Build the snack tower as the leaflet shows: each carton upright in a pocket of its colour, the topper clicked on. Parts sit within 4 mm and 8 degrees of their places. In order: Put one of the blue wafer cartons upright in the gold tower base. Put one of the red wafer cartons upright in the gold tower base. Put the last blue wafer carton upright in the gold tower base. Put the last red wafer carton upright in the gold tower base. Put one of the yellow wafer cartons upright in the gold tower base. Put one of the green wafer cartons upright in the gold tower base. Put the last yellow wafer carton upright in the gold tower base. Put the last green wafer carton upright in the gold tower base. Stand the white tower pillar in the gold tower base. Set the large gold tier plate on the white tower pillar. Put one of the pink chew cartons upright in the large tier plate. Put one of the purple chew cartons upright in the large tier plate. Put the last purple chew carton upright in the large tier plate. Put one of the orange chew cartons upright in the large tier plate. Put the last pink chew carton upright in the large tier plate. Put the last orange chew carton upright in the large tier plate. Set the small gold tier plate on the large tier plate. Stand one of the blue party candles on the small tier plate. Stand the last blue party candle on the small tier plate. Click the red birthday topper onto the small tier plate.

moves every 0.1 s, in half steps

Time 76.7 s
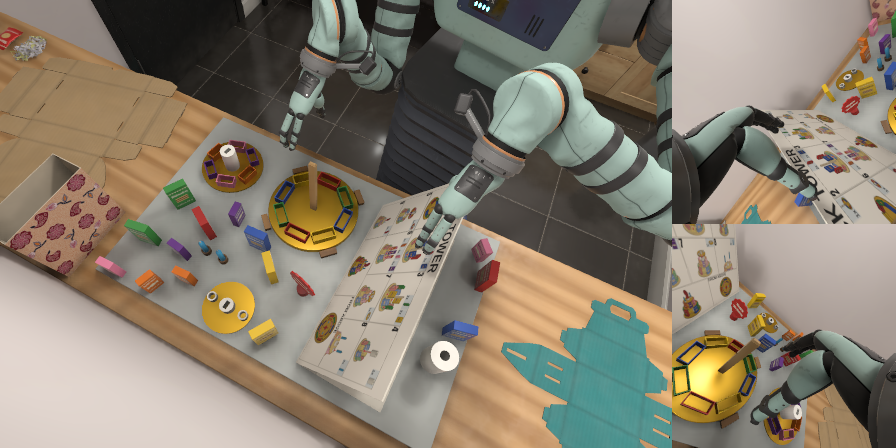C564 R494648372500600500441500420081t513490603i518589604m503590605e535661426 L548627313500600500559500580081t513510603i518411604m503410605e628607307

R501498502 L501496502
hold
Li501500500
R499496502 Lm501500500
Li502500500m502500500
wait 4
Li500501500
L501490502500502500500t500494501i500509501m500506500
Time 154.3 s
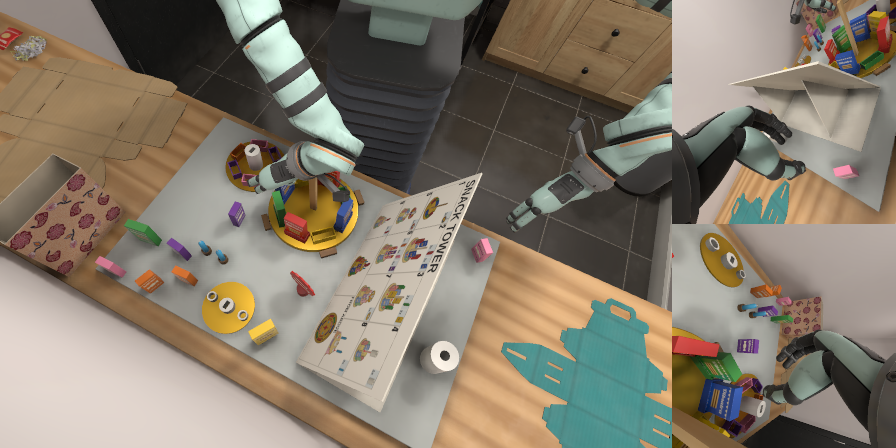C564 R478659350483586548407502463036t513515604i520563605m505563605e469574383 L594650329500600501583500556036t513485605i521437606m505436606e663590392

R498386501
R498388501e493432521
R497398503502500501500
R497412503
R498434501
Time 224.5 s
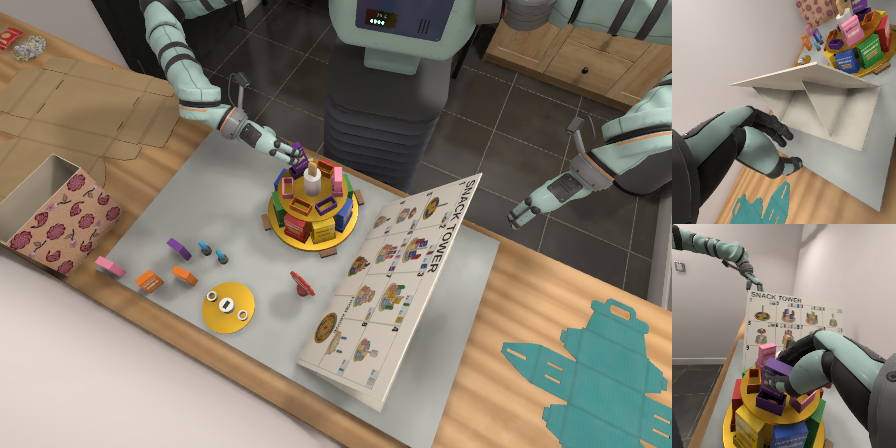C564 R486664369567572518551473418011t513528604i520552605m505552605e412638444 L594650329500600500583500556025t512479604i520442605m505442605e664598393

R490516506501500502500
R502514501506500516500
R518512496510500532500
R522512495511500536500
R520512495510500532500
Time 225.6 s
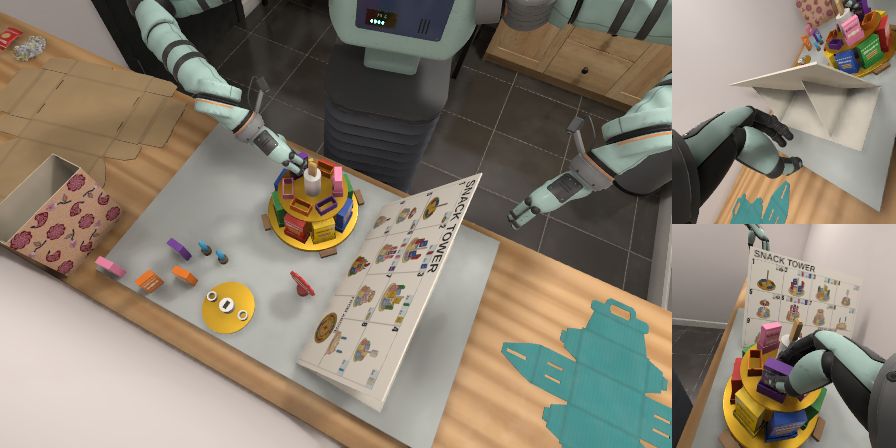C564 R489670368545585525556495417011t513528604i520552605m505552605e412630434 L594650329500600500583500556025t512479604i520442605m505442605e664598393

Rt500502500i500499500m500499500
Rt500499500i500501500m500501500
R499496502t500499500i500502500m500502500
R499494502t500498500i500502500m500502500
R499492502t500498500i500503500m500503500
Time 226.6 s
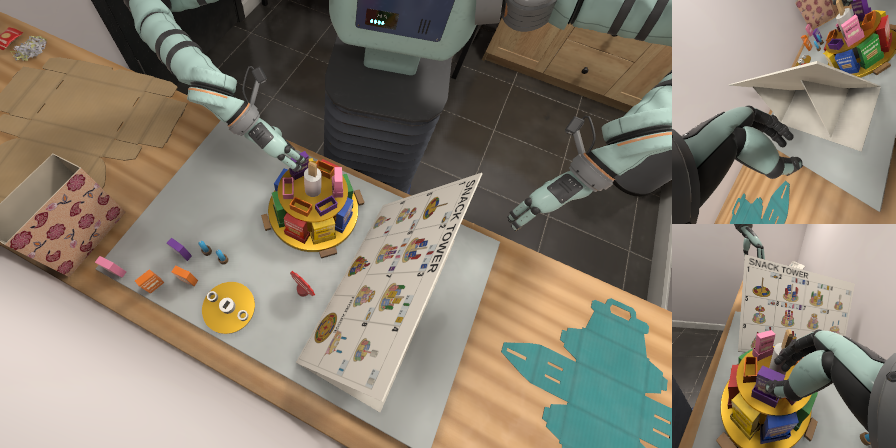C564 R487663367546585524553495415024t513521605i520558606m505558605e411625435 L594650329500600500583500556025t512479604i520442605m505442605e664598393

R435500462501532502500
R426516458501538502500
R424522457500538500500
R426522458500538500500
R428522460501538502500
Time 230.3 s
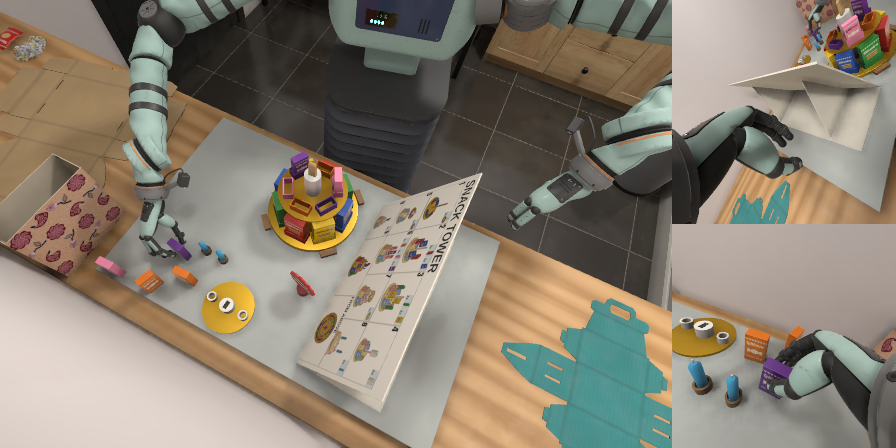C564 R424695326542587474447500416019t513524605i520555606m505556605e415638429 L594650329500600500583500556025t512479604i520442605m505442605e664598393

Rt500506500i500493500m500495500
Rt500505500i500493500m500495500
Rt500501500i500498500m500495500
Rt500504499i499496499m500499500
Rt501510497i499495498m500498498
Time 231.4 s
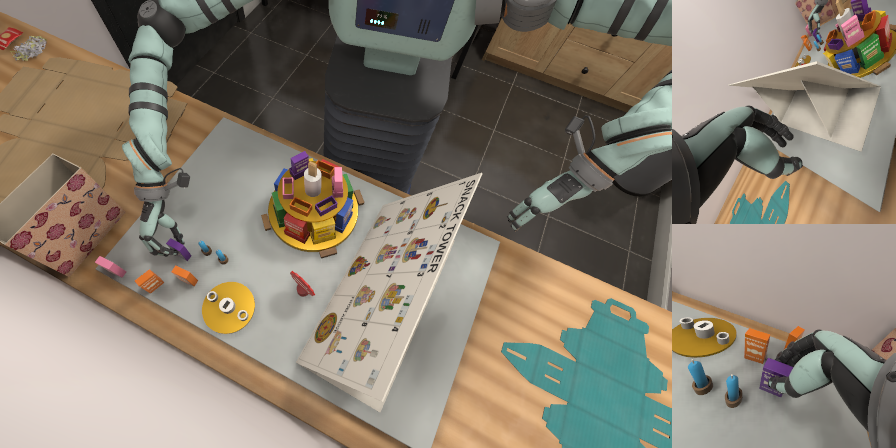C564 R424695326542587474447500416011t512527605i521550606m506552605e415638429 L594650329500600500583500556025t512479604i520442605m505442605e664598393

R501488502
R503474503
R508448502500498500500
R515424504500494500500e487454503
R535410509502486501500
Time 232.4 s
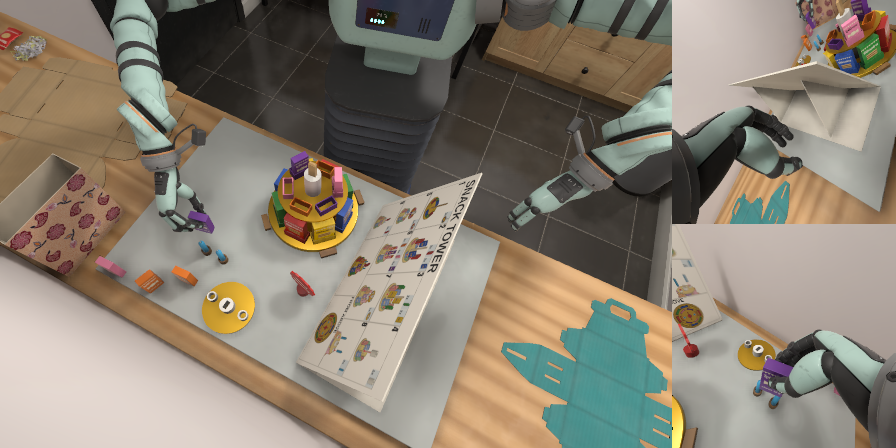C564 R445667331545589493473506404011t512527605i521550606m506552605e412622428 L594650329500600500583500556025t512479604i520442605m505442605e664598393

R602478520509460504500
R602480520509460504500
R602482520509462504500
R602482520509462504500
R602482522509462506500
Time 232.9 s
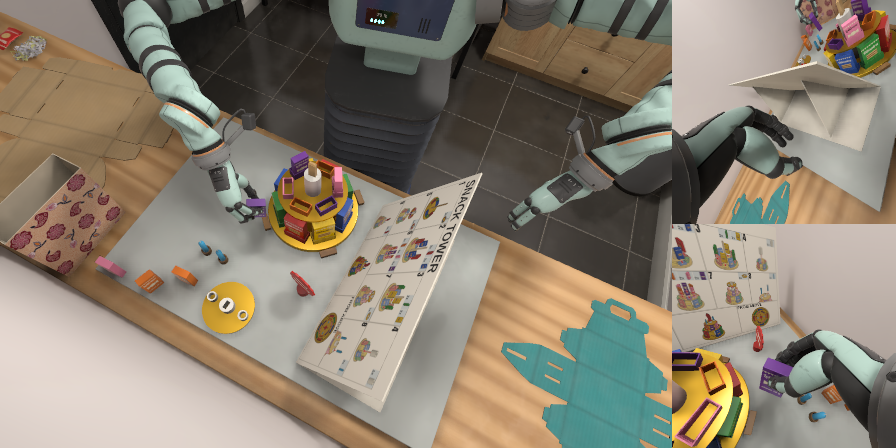C564 R473663337538591516508514401011t513527605i521550606m506552605e416622418 L594650329500600500583500556025t512479604i520442605m505442605e664598393

R600482522507462506500
R600482522506462508500
R598482521506464508500
R590484519506468508500
R576490516505472505500
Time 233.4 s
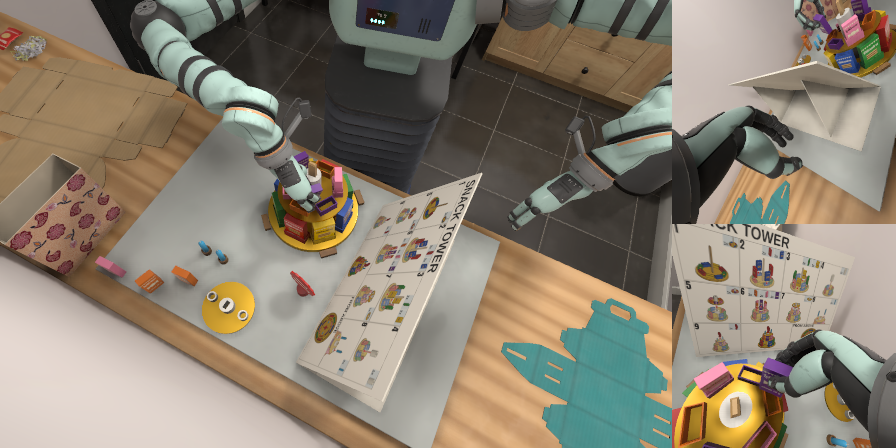C564 R499659343523592532539522411011t513527605i521550606m506552605e427621402 L594650329500600500583500556025t512479604i520442605m505442605e664598393

R551504511501480502500
R525516509499490502500
R509516506500496500500
R501508504
hold
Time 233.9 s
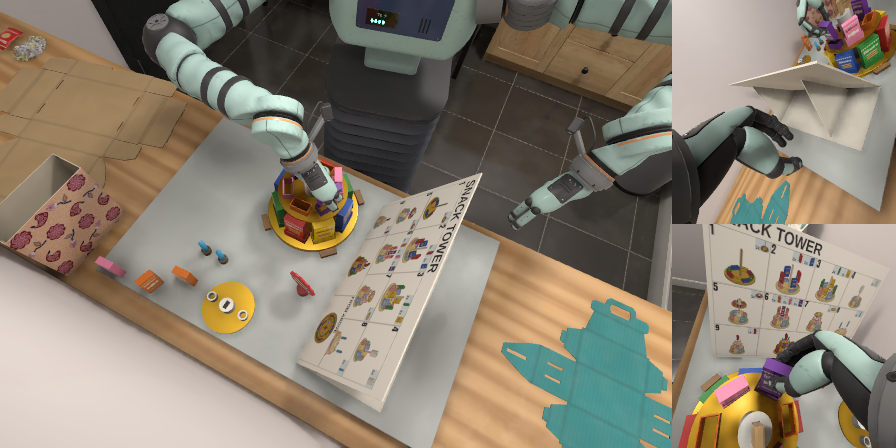C564 R507662345518592536548524415011t513527605i521550606m506552605e431623397 L594650329500600500583500556025t512479604i520442605m505442605e664598393

hold
Rt504514495i498492497
hold
hold
hold
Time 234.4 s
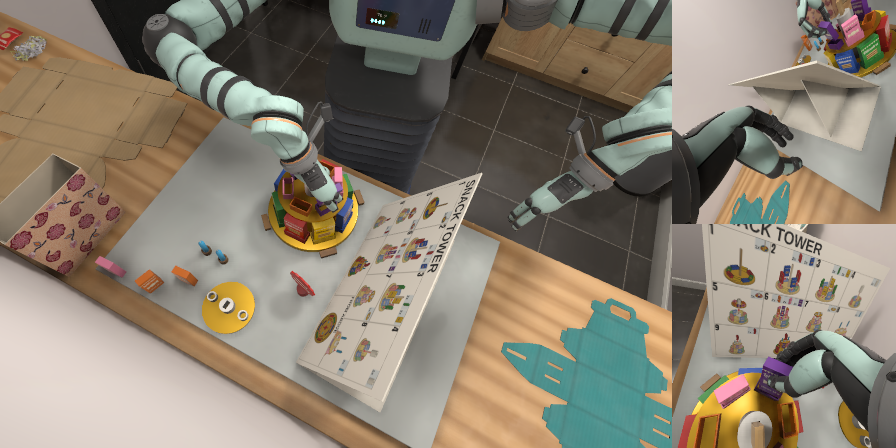C564 R507662345518592535548523415011t514528604i521551606m506552605e431623397 L594650329500600500583500556025t512479604i520442605m505442605e664598393

Rt502513496
R498498501
hold
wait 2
R497496503499496498500
R495498503497494497500
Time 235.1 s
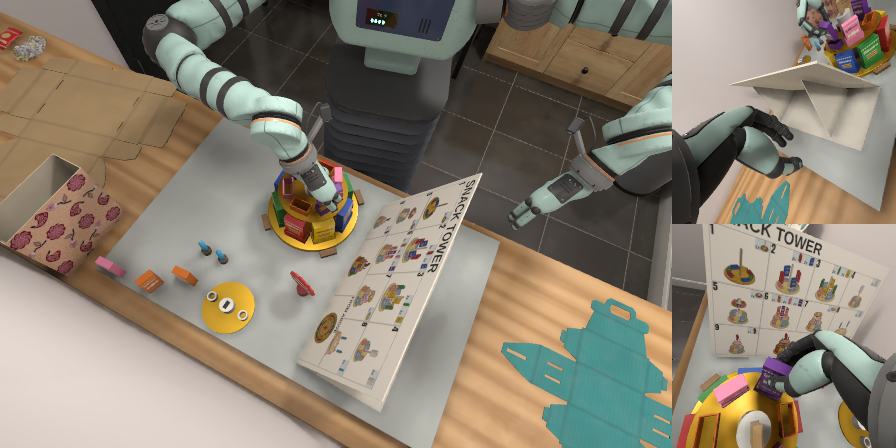C564 R506662345518592535548523416011t514527604i521551606m506552605e431623398 L594650329500600500583500556025t512479604i520442605m505442605e664598393

R495502503497496497500
R499508504
R508512502
R513514499499500498500
R499514504494500484500
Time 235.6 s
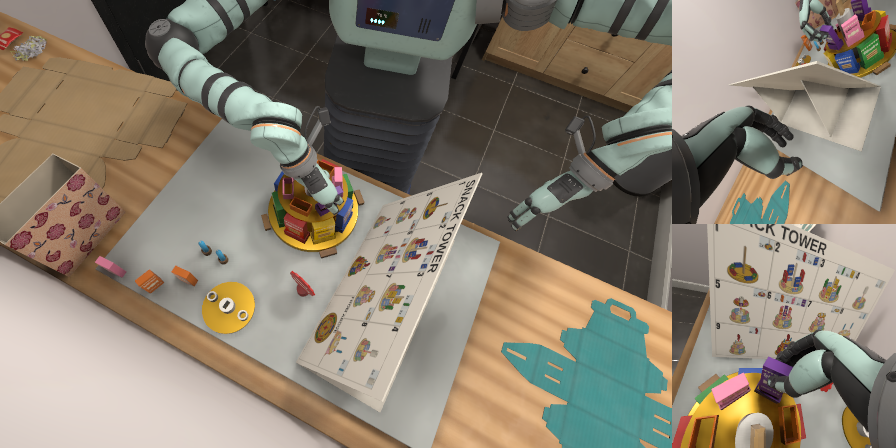C564 R507665344519592534551520416011t514527604i521551606m506552605e432626398 L594650329500600500583500556025t512479604i520442605m505442605e664598393

R481516510489500470500
R474518512489500464500
R477518510490500466500
R486510505493502480500
Rt501513496m500495499
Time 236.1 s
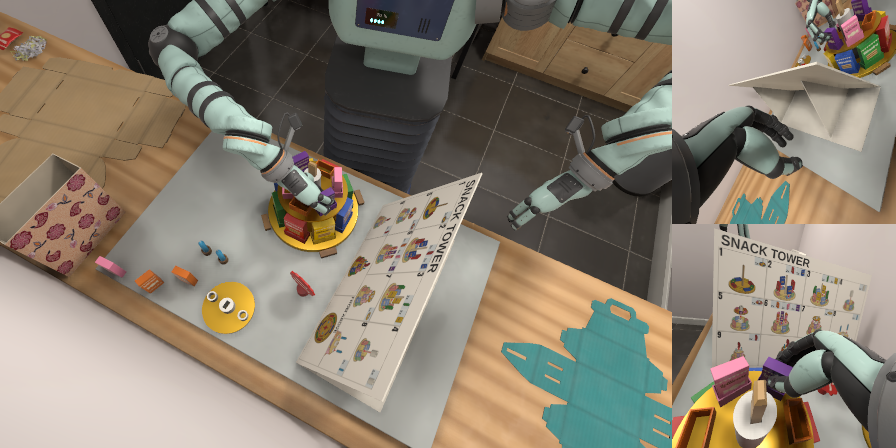C564 R503670346543586526553499415011t514527604i521551606m506552605e425638410 L594650329500600500583500556025t512479604i520442605m505442605e664598393

R501498502500500500500
hold
hold
hold
Rt501507498i499496499m499498499
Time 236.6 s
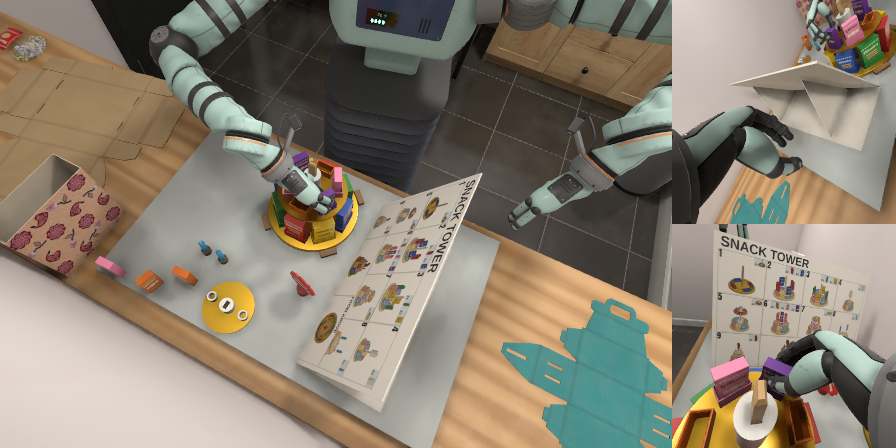C564 R504670346543586526553499415011t513527604i521551606m506552605e425638410 L594650329500600500583500556025t512479604i520442605m505442605e664598393

R499496502t501500500i500499500m500499500
Rt500499500i500501500m500501500
Rt500499500i500502500m500502500
R499494504t500499500i500502500m500503500
R499492504t500498500i500503500m500503500
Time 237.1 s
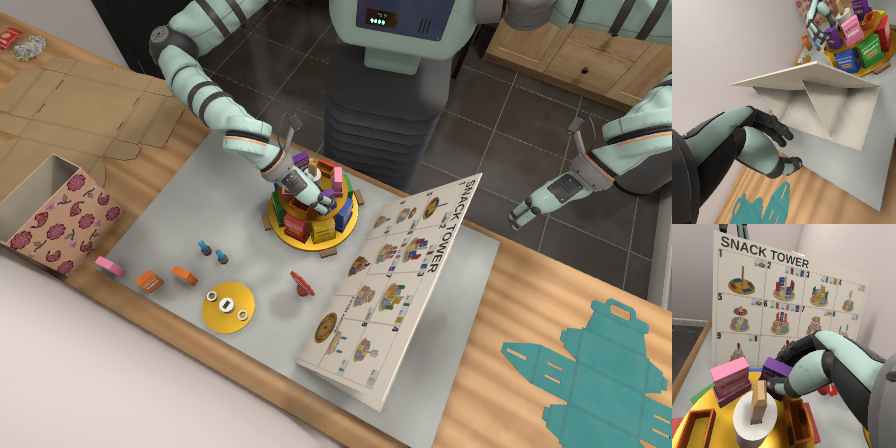C564 R504670346543586526553499415015t514525605i521553606m506553605e425638410 L594650329500600500583500556025t512479604i520442605m505442605e664598393

R499488502t500495500i500506500m500505500
R498482501
R490464497499504502500t499497500i499503500m500502500
R475452491497508505500
R451472481496518509500
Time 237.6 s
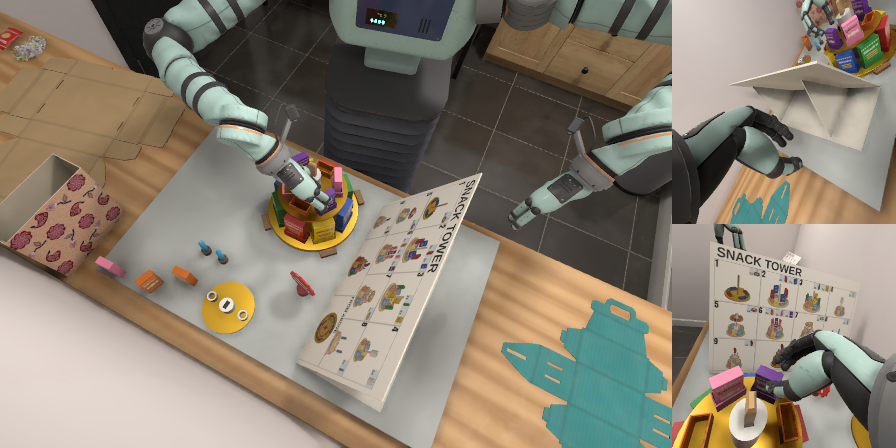C564 R501663344542588524551499414025t513521605i520558606m506558606e424633410 L594650329500600500583500556025t512479604i520442605m505442605e664598393

R429500471495528513500
R418514466492530514500
R416520466494530517500
R420520467495532517500
R420520465495532517500
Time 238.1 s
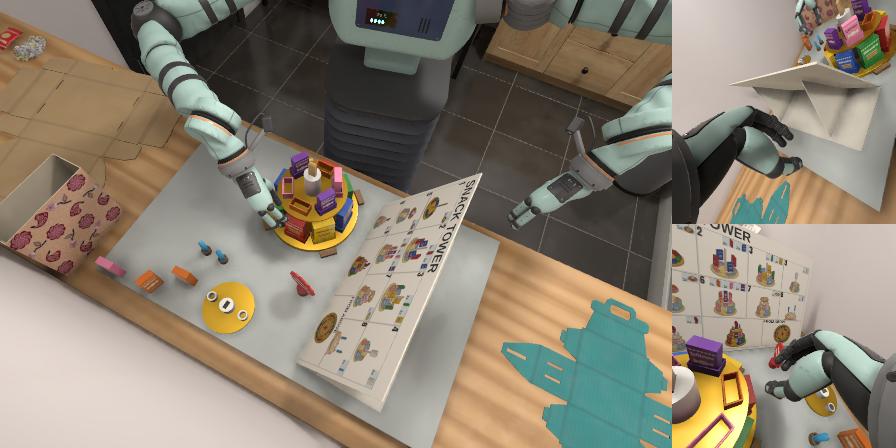C564 R482666335535593510528500404025t513520605i520559606m506558606e419629416 L594650329500600500583500556025t512479604i520442605m505442605e664598393

R420520465495530517500
R420520465497530518500
R418520464499532518500
R420522465499532518500
R420522465499532518500
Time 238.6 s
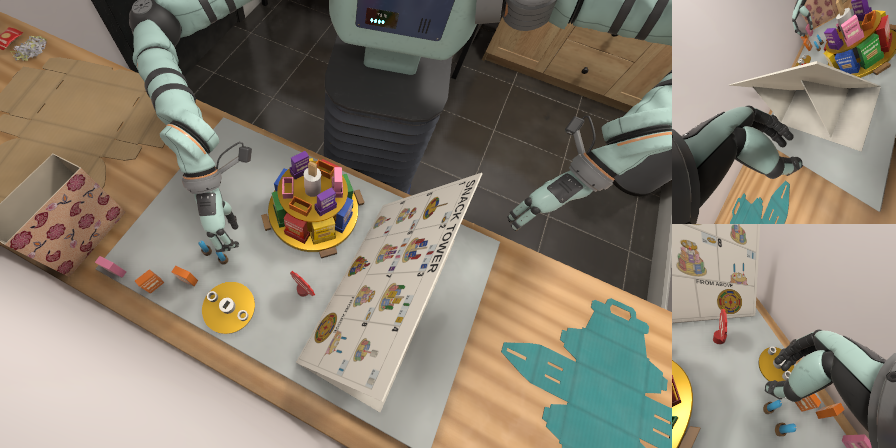C564 R457673324520598499496500400025t513520605i520559606m506558606e419628415 L594650329500600500583500556025t512479604i520442605m505442605e664598393

R420520465502532517500
R423520463502532517500
R423520463504530518500
R432520468504526516500
R443520473503524513500
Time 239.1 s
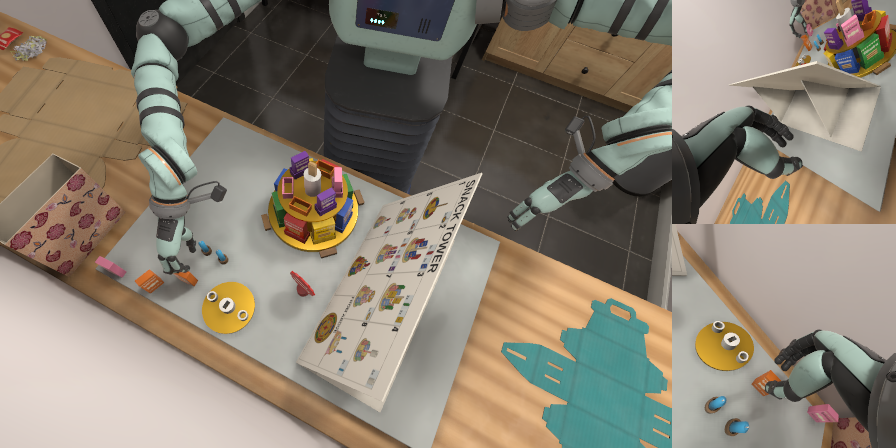C564 R435679313505600499468501405025t513520605i520559606m506558606e424630409 L594650329500600500583500556025t512479604i520442605m505442605e664598393

R461526484501516511500
R481526493500508506500
R494518498
R500508500
hold
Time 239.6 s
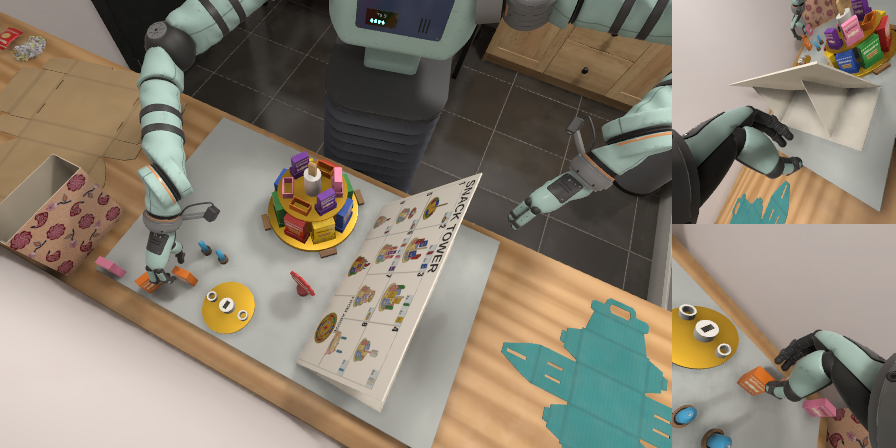C564 R430685310500600500461500408025t513520605i520559606m506558606e427632406 L594650329500600500583500556025t512479604i520442605m505442605e665597393

R501498502
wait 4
R501496502
hold
R501496502
hold
hold
R499498502t500499500i500501500m500501500
R499502502
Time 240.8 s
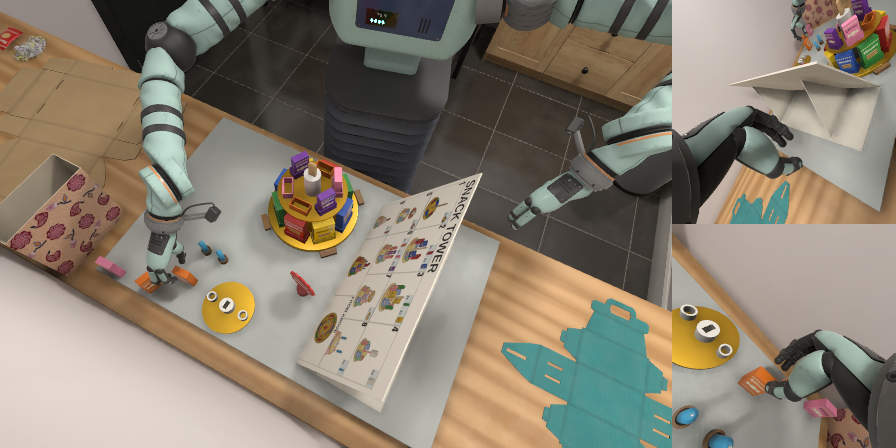C564 R430686310500600500461500408026t513520605i520559606m506559606e427632405 L594650329500600500583500556025t512479604i520442605m505442605e664598393

R499508502
R499514504
R501520504
R501524502
R499520502
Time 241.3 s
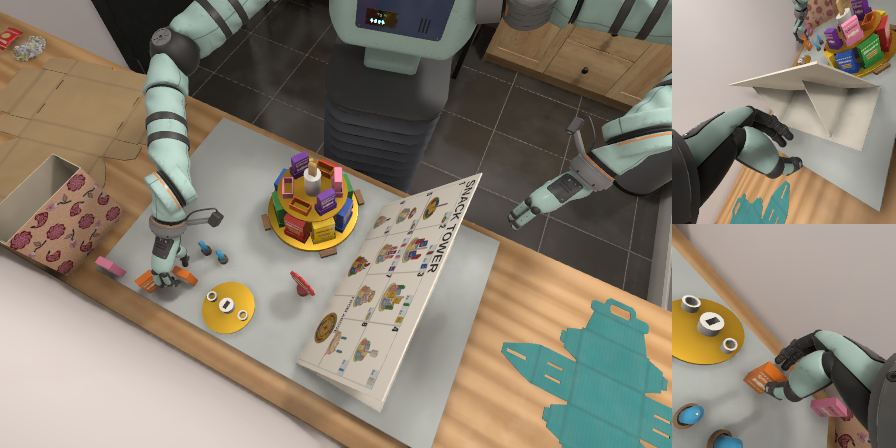C564 R430691310500600500461500408027t513520605i520559606m506559606e428635405 L594650329500600500583500556025t512479604i520442605m505442605e664598393

R499514502
R501506502
hold
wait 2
Rt500506500i500492500m500494500
hold
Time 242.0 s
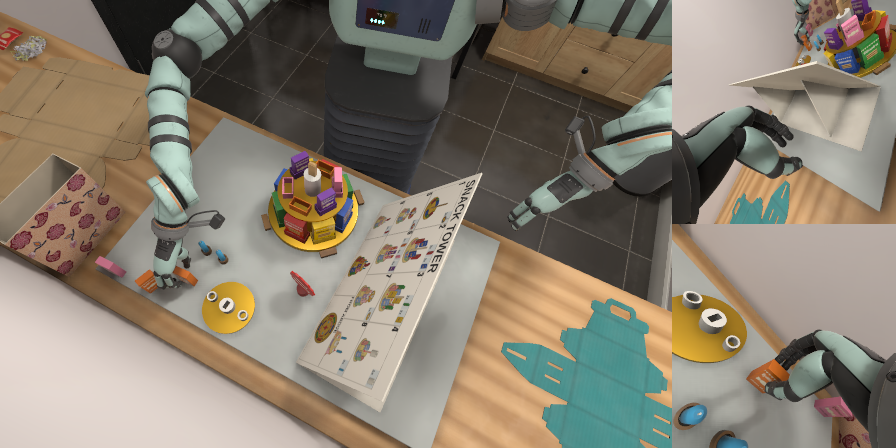C564 R430693310500600500461500408027t513520605i520559606m506559606e429636405 L594650329500600500583500556025t512479604i520442605m505442605e664598393

Rt500506500i500492499m500494500
Rt500505500i500492499m500494500
Rt500505500m500494500
Rt500502499i499498499m500498499
Rt501507498i499497499m499498499
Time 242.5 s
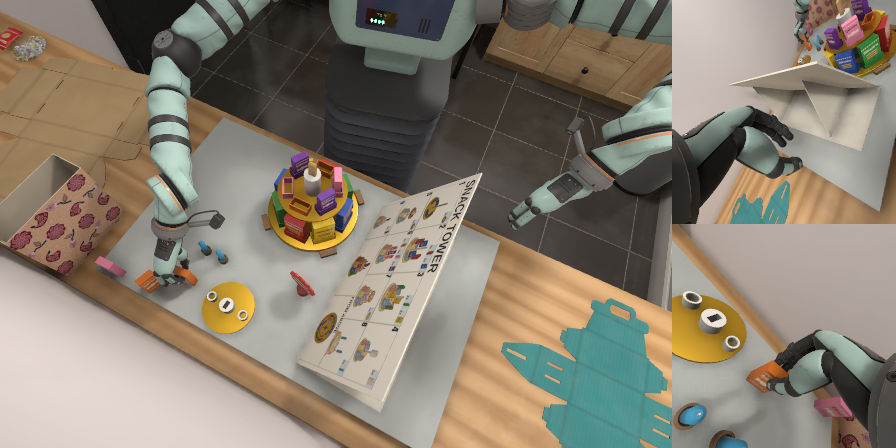C564 R430693310500600500461500408013t512524605i521549606m506551606e429636405 L594650329500600500583500556025t512479604i520442605m505442605e664598393

Rt501513496i499496498m499496498
R499498502t502515495i499494498m499495497
Rm500494497
Ri498492498
Rt501513496
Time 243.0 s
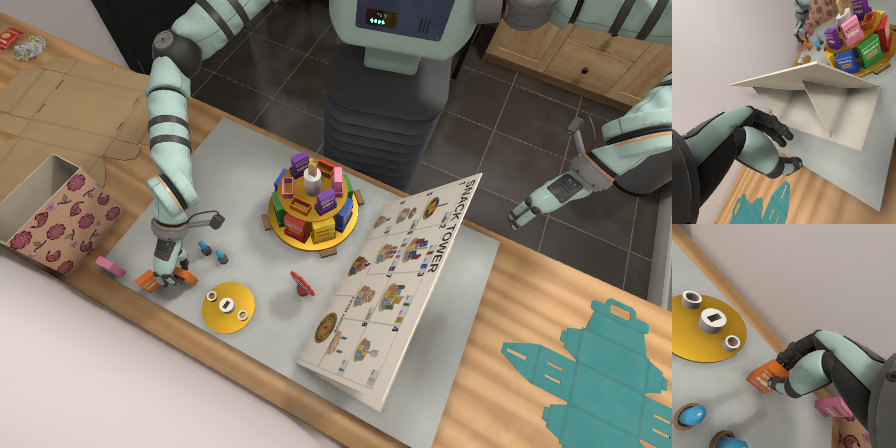C564 R430693310500600500461500408011t513527604i520550606m506551605e429636405 L594650329500600500583500556025t512479604i520442605m505442605e664598393

hold
hold
R501488504
R503476505
R514456510502500499500
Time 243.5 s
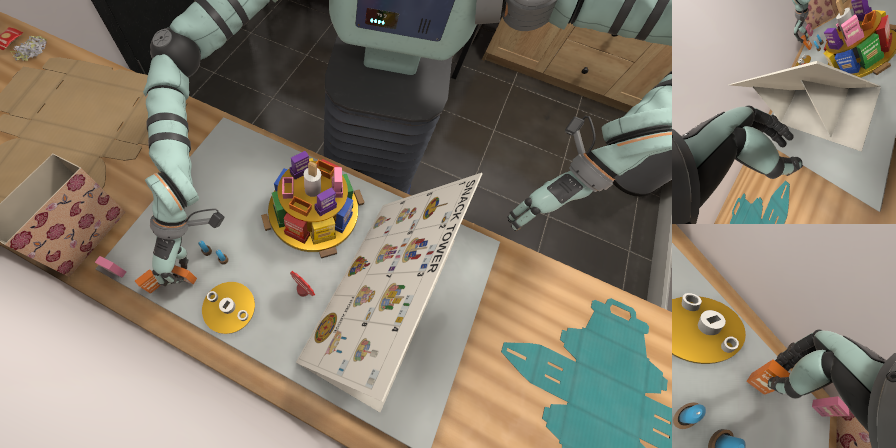C564 R430691311500600500461500408011t512527604i520550606m506551605e428635405 L594650329500600500583500556025t512479604i520442605m505442605e664598393

R528438518503502497500
R548434529504502493500
R567438538504502491500
R579448545507504489500
R584454549507504489500
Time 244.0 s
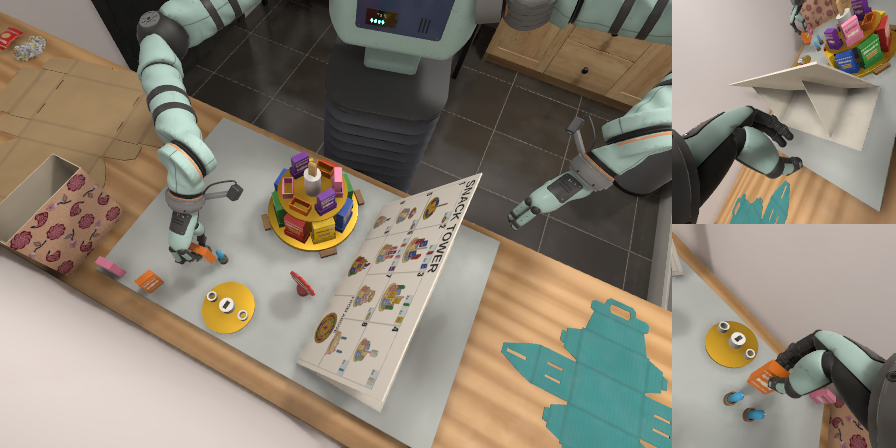C564 R445676319506600503459506409011t512527604i520550606m506551605e423629408 L594650329500600500583500556025t512479604i520442605m505442605e664598393

R586458549507504489500
R586460549507504487500
R586460549507504487500
R586458549507502487500
R586460549507502487500
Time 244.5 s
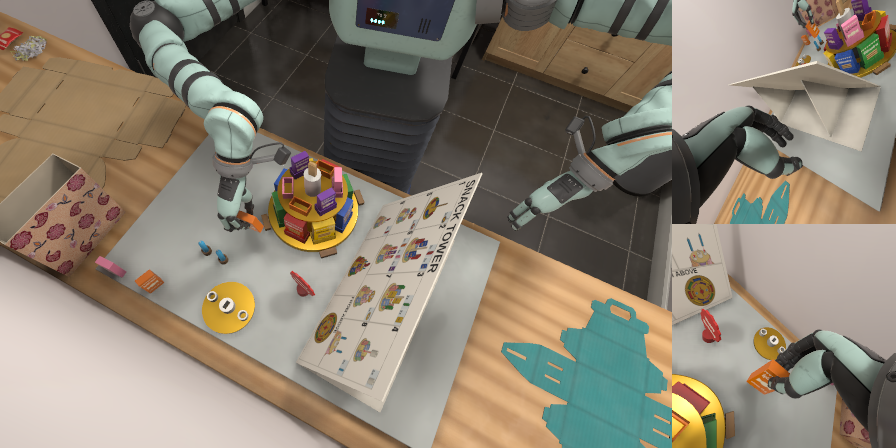C564 R466666331515599508457514411011t512527604i520550606m506551605e423623407 L594650329500600500583500556025t512479604i520442605m505442605e664598393

R584460549507504489500
R577466545507504489500
R565474538504502491500
R545492526504500493500
R525510517
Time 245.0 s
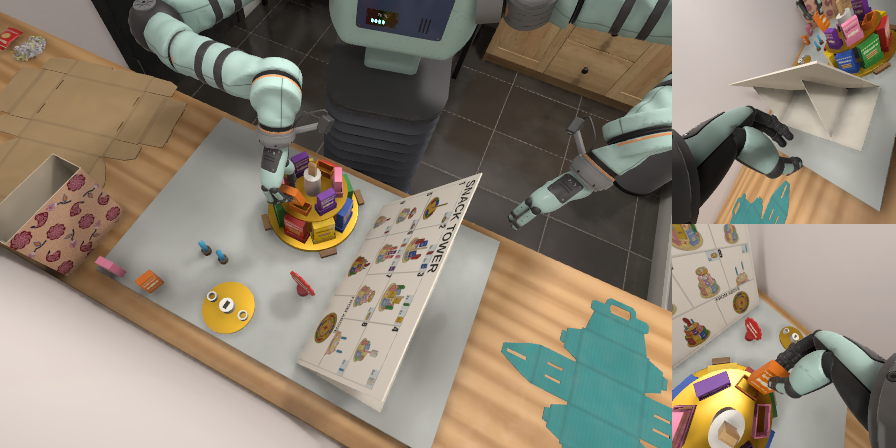C564 R487659343524596512456522413011t512527604i520550606m506551605e426619402 L594650329500600500583500556025t512479604i520442605m505442605e664598393

R510512509
R501506502501500498500
R499502502
hold
hold
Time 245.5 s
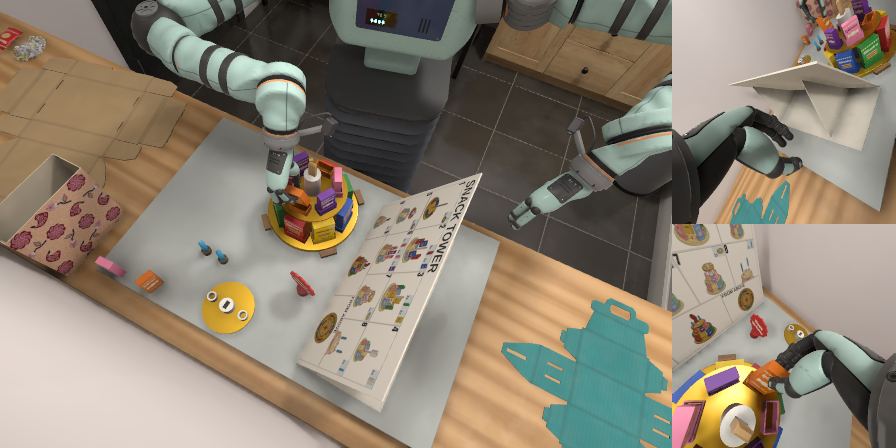C564 R489661343525596513456523413011t512527604i520550606m506551605e427620402 L594650329500600500583500556025t512479604i520442605m505442605e664598393

hold
hold
R497498503497504497500
R495500505493508496500
R497502505495508497500
R497506503
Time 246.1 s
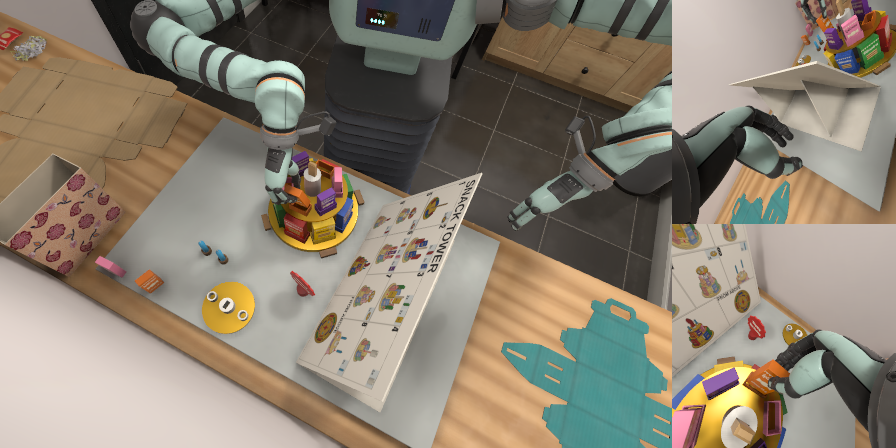C564 R488662344528596508453521414011t512527604i520550606m506551605e426621403 L594650329500600500583500556025t512479604i520442605m505442605e664598393

R492512500500500500500
R488516499499500504500
R501514504492500516500
R518512511486500529500
R523514514485500533500
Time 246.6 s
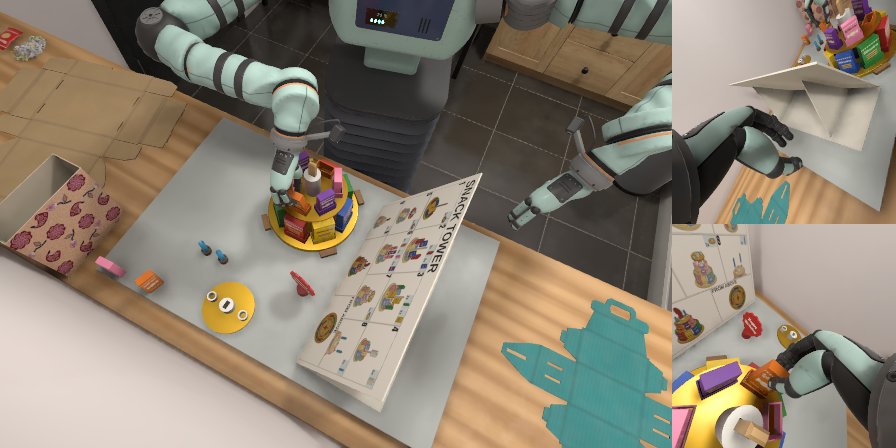C564 R489666344513599502451508413011t512527604i520550606m506551605e428622401 L594650329500600500583500556025t512479604i520442605m505442605e664598393

R522514512486500529500
R513508507491500518500
hold
Ri499491497
hold
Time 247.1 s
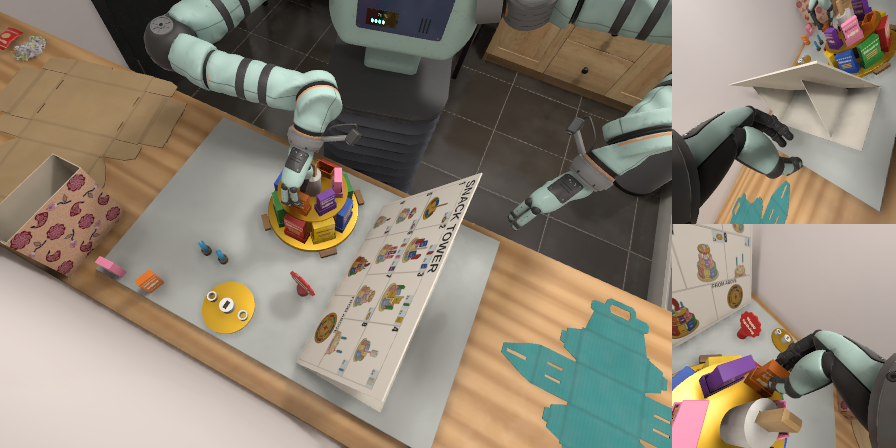C564 R491668345502600496450498413011t512527604i520550606m506551605e432623397 L594650329500600500583500556025t512479604i520442605m505442605e664598393

Rt501509498i499493498m499495499
Rt500503499i499498499m500498499
R499496502t500499500i499501500m500501500
Ri499502500m500502500
Rt500499500i500502500m500502500
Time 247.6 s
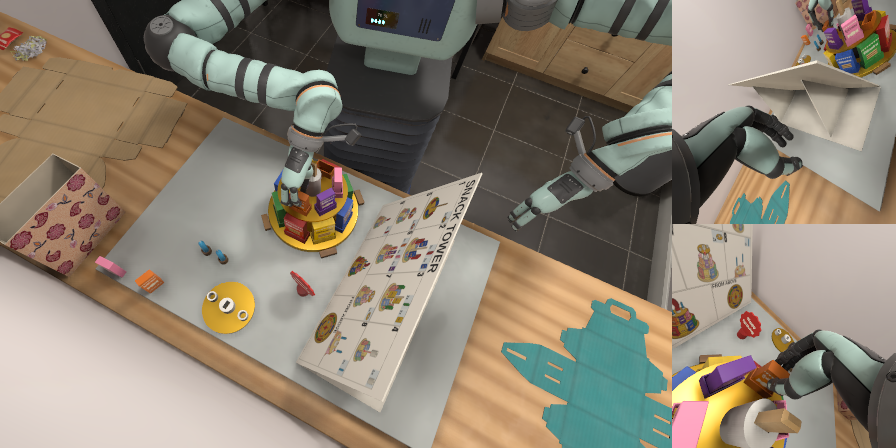C564 R491668345502600497450498413015t512525605i520551606m506552606e432623397 L594650329500600500583500556025t512479604i520442605m505442605e664598393

R499494502t500498500i500503500m500503500
R499492502t500495500i500507500m500505500
R499488504m500505500
R495482503t501498500
R482466497
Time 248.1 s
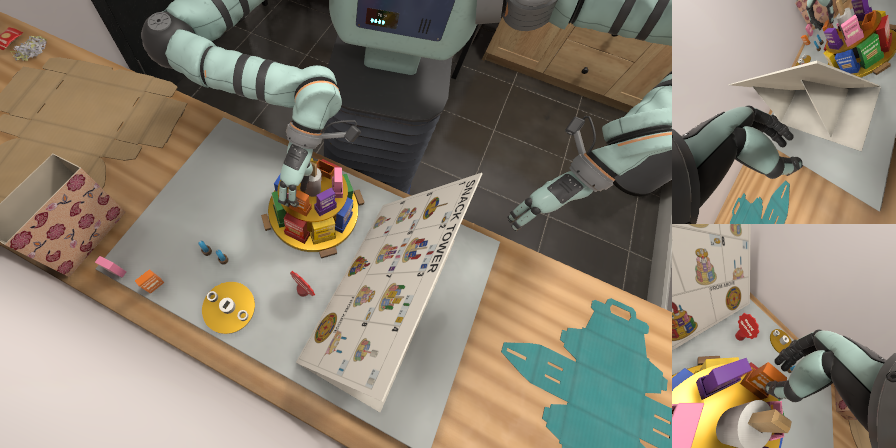C564 R490665345502600497450498413025t512520605i520558606m506558606e432621397 L594650329500600500583500556025t512479604i520442605m505442605e664598393

R465458491501498502500i500500499
R432480482503496505500
R402506472504496507500
R388520469504498507500
R386522468504498507500
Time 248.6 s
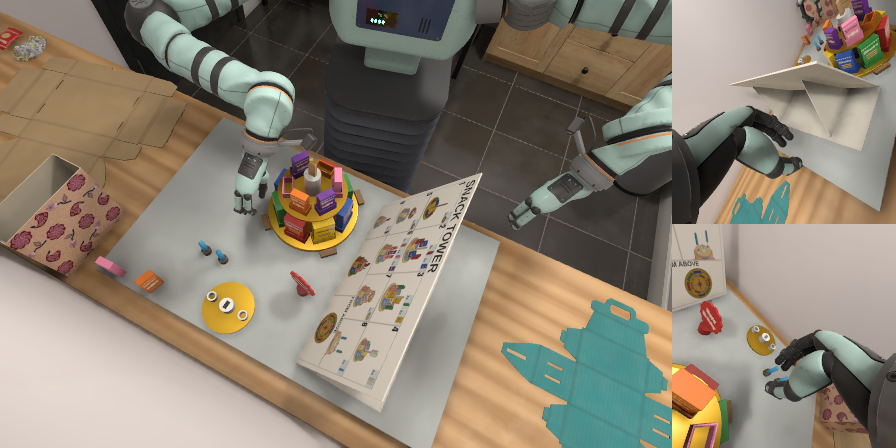C564 R467664338497600501453499412025t513521605i520558605m506558606e423619406 L594650329500600500583500556025t512479604i520442605m505442605e664598393

R388522469504496509500
R388522469504496509500
R388522469504496509500
R388522469504496509500
R391522467504496509500
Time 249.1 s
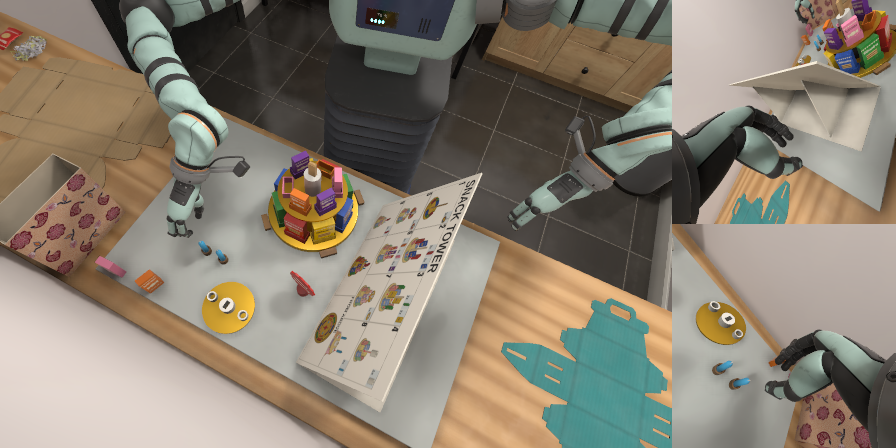C564 R436671328489599505456500410025t513521605i520558605m506558606e418621414 L594650329500600500583500556025t512479604i520442605m505442605e664598393

R391524467504496509500
R391522467502498509500
R391522467502498509500
R391522467504496509500
R395522468504496509500
